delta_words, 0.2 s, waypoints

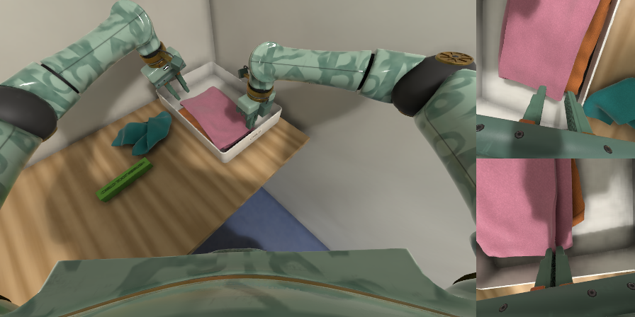R 41 432 383, -11 99 0, 73 9 68, 3. L -193 384 482, 21 97 12, -71 24 -66, 30. Base. Camera 484, 0 87 50, 100 0 0

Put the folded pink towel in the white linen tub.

R right 5 away 4 tipnear 1 tipleft 1 open 2 L right 0 B500500500
